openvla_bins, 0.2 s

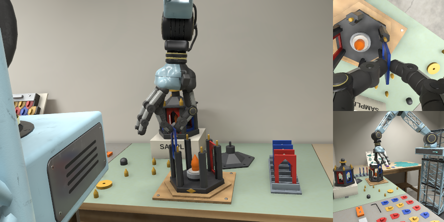R 20 41 910, -4 99 16, -98 0 -22, 0, tips 0 -13 175, 30 95 176, 0 10 178, -30 95 176. Camera 423, -8 -98 -20

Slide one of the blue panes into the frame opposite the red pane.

130 152 133 128 128 128 0 128 128 128 128 128 128 128 128 128 128 128 128
